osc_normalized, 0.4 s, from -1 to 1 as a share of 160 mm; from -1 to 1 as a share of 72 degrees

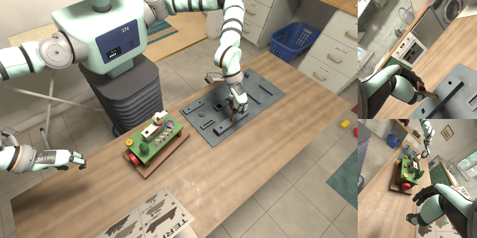R 429 -392 189, 0 0 -100, 53 85 0, 29, tips 12 18 104, 20 60 105, 5 60 105. L 608 151 125, 1 4 -100, -99 14 0, 9, tips 13 -26 104, 20 -48 105, 5 -49 105. Base. Camera 767 -285 699, -40 37 -84, 69 73 -1

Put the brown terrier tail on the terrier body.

[0.000, 0.002, 0.001, 0.000, 0.000, 0.000, 0.27, 0.000, 0.000, 0.000, 0.000, 0.000, 0.000, 0.000, 0.000, 0.000, -0.057, -0.129, 0.315, -0.005, 0.005, 0.013, 1.00, 0.000, 0.000, 0.000, 0.000, 0.000, 0.000, 0.000, 0.000, 0.000, 0.000, 0.000, 0.000]
